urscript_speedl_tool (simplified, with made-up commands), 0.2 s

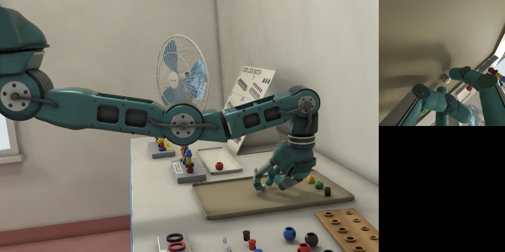R 161 366 1074, -46 72 52, -48 -69 53, 32, tips 0 29 106, 19 11 153, -19 11 153. Base. Camera 1163, -2 18 98, 100 9 0

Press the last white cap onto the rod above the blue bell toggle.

speedl(in_tool([0.000, 0.037, -0.038, 0.00, 0.00, 0.00]), a=5)
rq_move(201)
set_thumb([0.000, 0.004, 0.006])
set_index([0.000, 0.000, 0.000])
set_middle([0.000, 0.000, 0.000])
set_base([0.000, 0.000, 0.00])
